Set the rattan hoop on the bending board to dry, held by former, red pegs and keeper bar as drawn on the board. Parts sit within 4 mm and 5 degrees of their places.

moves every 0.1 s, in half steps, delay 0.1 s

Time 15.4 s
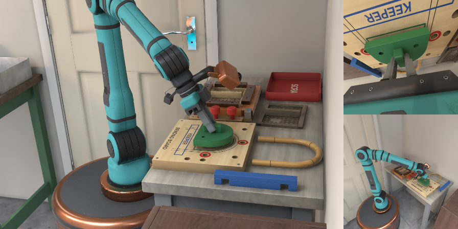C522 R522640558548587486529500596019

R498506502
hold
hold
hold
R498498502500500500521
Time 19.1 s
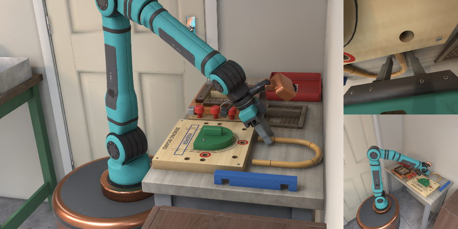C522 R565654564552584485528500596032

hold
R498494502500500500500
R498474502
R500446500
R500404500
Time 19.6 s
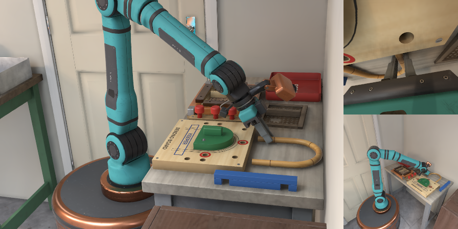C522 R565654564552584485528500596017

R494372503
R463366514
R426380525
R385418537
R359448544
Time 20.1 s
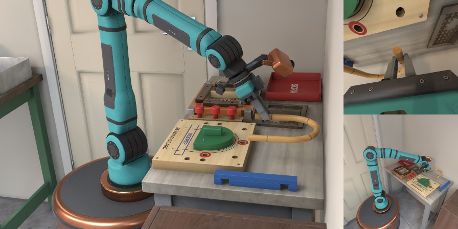C522 R559631566552584485528500596017

R346478547
R342494549
R340508551
R342520551
R354542546
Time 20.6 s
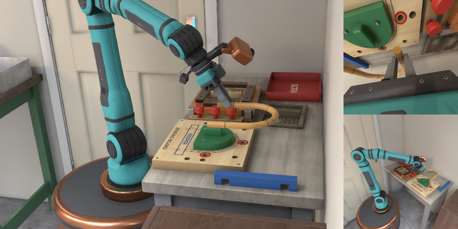C522 R532627574552584485528500596017

R373560540
R412564528
R449558517
R477538508
hold
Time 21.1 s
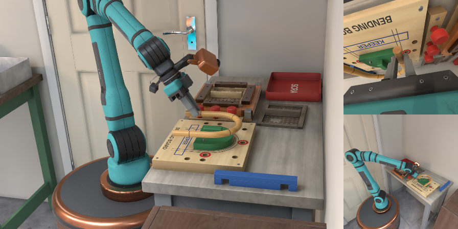C522 R510637581552584485528500596017

hold
R498500500
hold
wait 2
R500506500
R502514498
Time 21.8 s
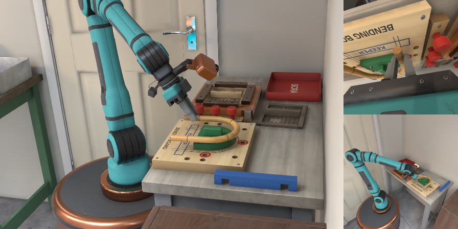C522 R509640581552584485528500596017

R502524498
R500530500500502498500
R496532502
R494528503
R494518503
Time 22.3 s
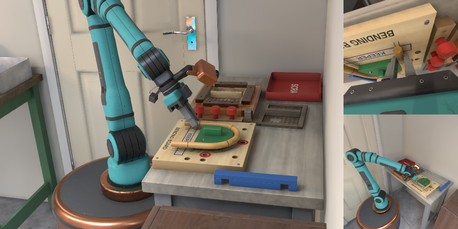C522 R509645581552584484529500596017

hold
hold
hold
R498500500500500500519
hold
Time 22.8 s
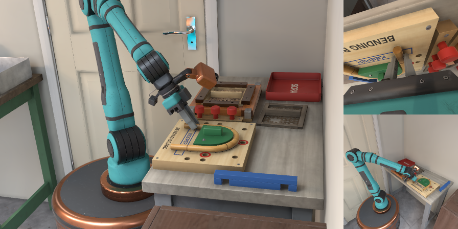C522 R509647581552584485529500596030

hold
hold
R498494502
R501476506500502500500
R501454514500506502500
R507430535500520504500
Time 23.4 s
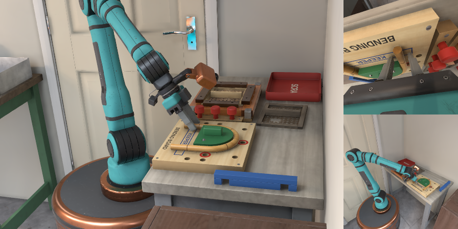C522 R509646581552584484529500596036

R512416561503536506500
R518418583503548506500
R521428592503554508500
R519450591503552506512
R518482579505548506500
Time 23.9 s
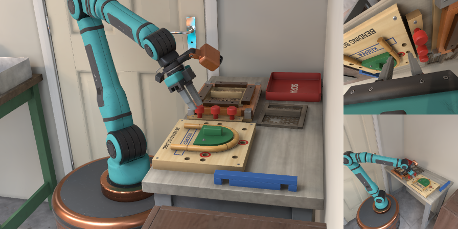C522 R511633592544586475549500587036

R512516561504538502500
R508550537
R504566518
R501564506500504500500
R500548502
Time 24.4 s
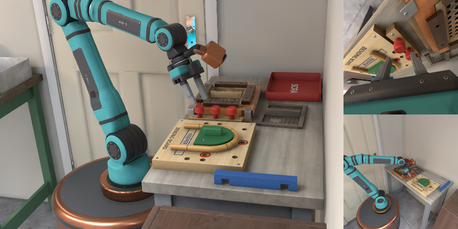C522 R514637603535588467569500573048

hold
hold
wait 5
R498500500
hold
hold
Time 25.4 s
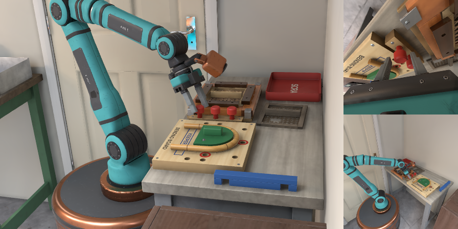C522 R514642603535588467569500572048

hold
R500498500500500500460
R500498500500500500460
R500498500500500500460
R498498500500500500490
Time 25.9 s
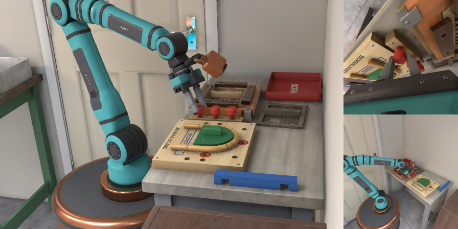C522 R514642603534588467569500572030

R498496500500500500490
R498476500500500500490
R500450500
R503410492
R510380479
R531388443
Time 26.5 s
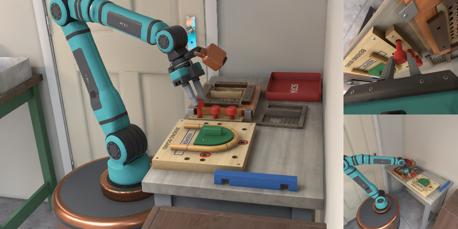C522 R514634603534588467569500572030

R553420405
R569474377
R572514371
R553540401
R531548443
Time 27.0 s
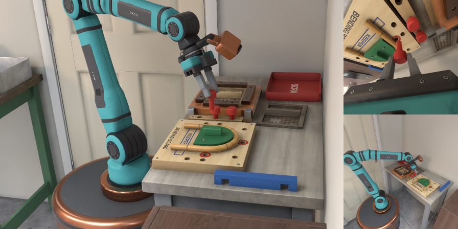C522 R525623584534588468569500572030

R510540477
hold
hold
hold
hold
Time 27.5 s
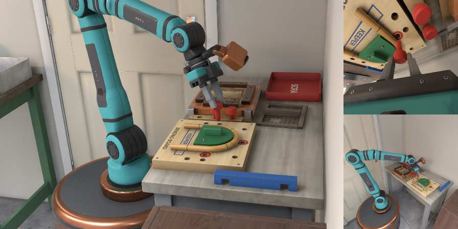C522 R527630579534588467569500572030

hold
R498512502
R498524504
R498534504
R498536502
R498536502
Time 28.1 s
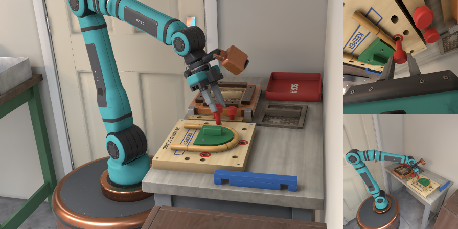C522 R527633579534588467569500572030

R498534500
R498536502
R498534502
R498526502
hold
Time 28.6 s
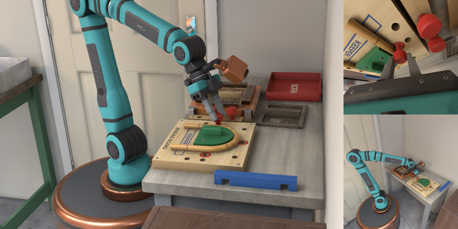C522 R527641579534588467569500572030

hold
R498500500502498500500
hold
hold
hold
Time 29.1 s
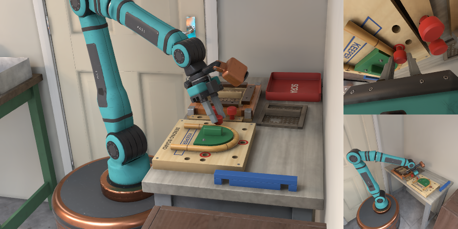C522 R527642579535588468568500573030

hold
R500500502500502500517
hold
hold
R498498500500500500500
R498484502
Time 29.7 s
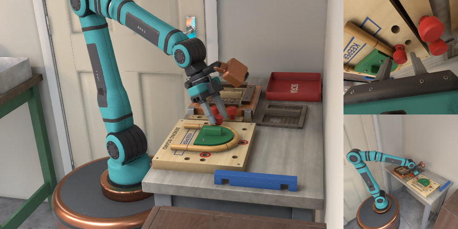C522 R527642579535588467569500572047

R498460502
R498432520
R499410548498500498500
R498420585496502496500
R497460615
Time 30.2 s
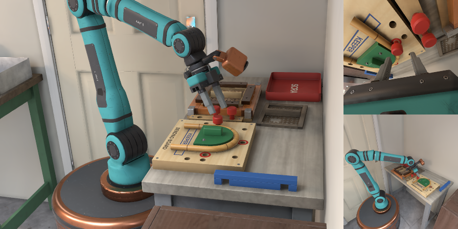C522 R528632583535588467569500572047

R497512613496502496500
R498558581
R500574540
R499568514
R500548504
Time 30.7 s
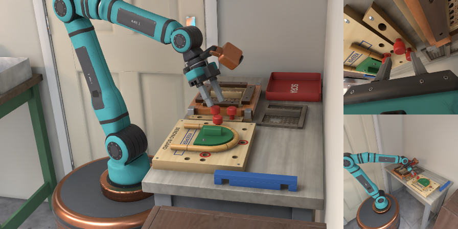C522 R527637599536586464570501572047

R498526502
hold
hold
hold
hold
R498498500500500500460
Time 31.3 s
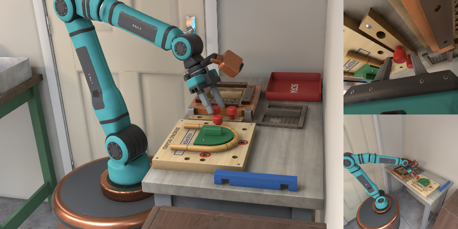C522 R527642600536586465570500572047

R498498500500500500460
R498498500500500498460
hold
R498484502
R498462502500500500500
